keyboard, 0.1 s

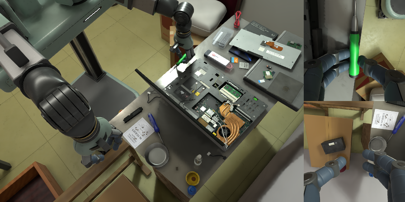R -172 557 166, 0 100 0, 62 0 78, 26, tips 0 -22 146, 12 21 147, -12 21 147. L 64 812 665, 1 100 -1, -73 1 68, 10, tips 0 12 145, 12 -14 146, -12 -15 146. Camera 828, -8 87 48, 100 10 0

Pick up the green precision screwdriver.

L> x10
